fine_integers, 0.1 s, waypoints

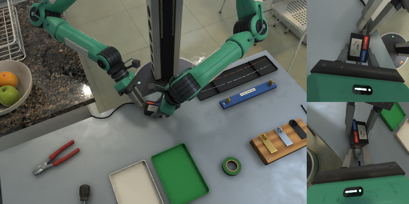R 483 -279 908, 63 36 -68, 77 -42 49, 27. L 526 -226 900, -24 -44 -87, -88 48 0, 49. Camera 1005 -329 1740, -52 10 -85, 26 96 -4
48286,-27910,90819,22738,16445,12098,2688,52593,-22586,90042,13580,-22933,3608,4947

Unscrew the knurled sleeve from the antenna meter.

48351,-27936,90754,22689,16458,12058,2711,52717,-22523,90043,13735,-22880,3699,3950
